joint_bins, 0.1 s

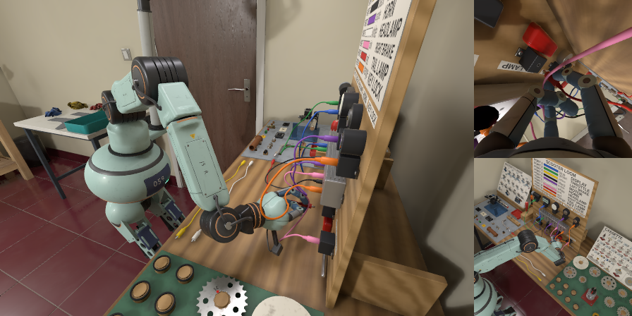R joints 26 58 83 -82 -75 -66, 642 -73 907, 64 74 -20, -77 63 -14, 18, tips 0 28 101, 13 0 145, -9 -2 141. Torso joints 268. Base. Camera 658 -554 1305, -35 80 -48, 92 38 -4

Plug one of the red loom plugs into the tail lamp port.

127 129 125 127 129 131 26 128 128 128 128 128 128 128 128 128 128 128 128 128
